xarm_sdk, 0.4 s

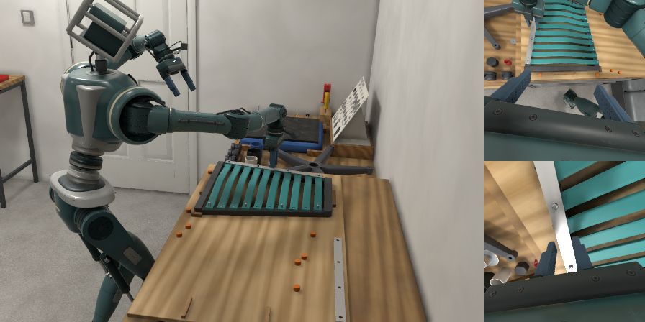R 614 -218 868, 0 0 -100, -82 -58 0, 28. L 323 -37 1160, 26 -54 -80, -86 -51 7, 110. Base. Camera -603 -1615 1641, 56 74 -38, 80 -60 3
right.set_servo_cartesian([613.8, -217.7, 868.5, 180.0, 0.1, -54.7])
right.set_gripper_position(219)
left.set_servo_cartesian([322.9, -36.5, 1160.2, 175.2, -36.7, -56.7])
left.set_gripper_position(850)
base.move(0.0, 0.0, 0.0)

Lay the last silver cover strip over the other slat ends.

right.set_servo_cartesian([613.8, -217.8, 884.3, 179.9, 0.1, -54.7])
left.set_servo_cartesian([322.9, -36.4, 1159.9, 175.2, -36.7, -56.7])
